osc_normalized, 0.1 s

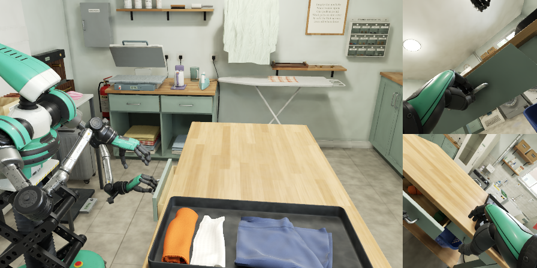R 524 -99 288, 20 4 -98, 96 20 21, 70, tips 14 4 125, 21 89 125, 4 89 126, -13 89 122, -27 90 109. L 538 114 43, 93 0 -36, -36 1 -93, 0, tips 16 -42 124, 22 -54 125, 5 -53 125, -12 -56 122, -28 -55 109. Base. Camera 875 -1266 879, -7 93 -37, 100 8 0

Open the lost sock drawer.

[0.000, 0.000, 0.000, 0.000, 0.000, 0.000, -0.45, 0.000, 0.000, 0.000, 0.000, 0.000, 0.000, 0.000, 0.000, 0.000, 0.000, 0.000, 0.000, 0.000, 0.000, 0.000, -0.052, 0.001, 0.003, 0.001, 0.022, 0.005, 1.00, 0.000, 0.000, 0.000, 0.000, 0.000, 0.000, 0.000, 0.000, 0.000, 0.000, 0.000, 0.000, 0.000, 0.000, 0.000, 0.000, 0.000, 0.000]
